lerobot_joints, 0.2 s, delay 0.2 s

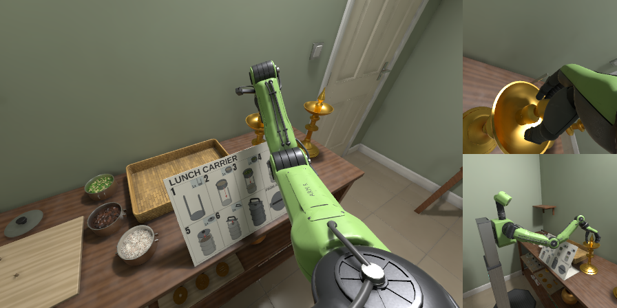R joints 61 35 68 -96 5, 620 -524 284, -11 -20 -97, 82 -58 2, 54, tips 15 8 125, 21 77 126, 4 77 125, -12 77 122. Torso joints 696. Base. Head -33 40. Camera 121 -47 641, 64 -42 -64, -55 -84 0
{"j1.pos": 60.6, "j2.pos": 34.6, "j3.pos": 68.5, "j4.pos": -96.2, "j5.pos": 5.5, "grip.pos": 56, "thumb_x.pos": 15.3, "thumb_y.pos": 8.1, "thumb_z.pos": 124.7, "index_x.pos": 20.6, "index_y.pos": 76.9, "index_z.pos": 125.8, "middle_x.pos": 3.9, "middle_y.pos": 76.8, "middle_z.pos": 125.5, "ring_x.pos": -12.5, "ring_y.pos": 77.4, "ring_z.pos": 121.6, "t1.pos": 696.3, "forward.pos": 0.0, "left.pos": 0.0, "turn_left.pos": 0.0, "pan.pos": -33.1, "tilt.pos": 40.0}

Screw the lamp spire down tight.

{"j1.pos": 60.7, "j2.pos": 33.9, "j3.pos": 67.1, "j4.pos": -97.4, "j5.pos": -0.8, "grip.pos": 48, "thumb_x.pos": 15.3, "thumb_y.pos": 16.5, "thumb_z.pos": 124.2, "index_x.pos": 20.6, "index_y.pos": 75.7, "index_z.pos": 125.3, "middle_x.pos": 3.9, "middle_y.pos": 75.2, "middle_z.pos": 125.0, "ring_x.pos": -12.5, "ring_y.pos": 78.0, "ring_z.pos": 121.7, "t1.pos": 696.3, "forward.pos": 0.0, "left.pos": 0.0, "turn_left.pos": 0.0, "pan.pos": -33.0, "tilt.pos": 40.1}
